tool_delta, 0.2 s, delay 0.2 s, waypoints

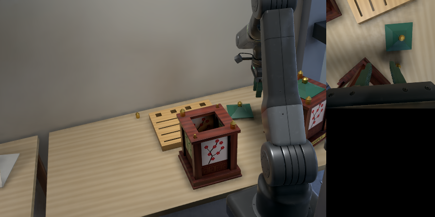R 305 743 1159, -5 100 -1, 3 1 100, 41. Camera 899, -6 56 83, 99 10 0

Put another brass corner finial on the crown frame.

R438562566499499499500
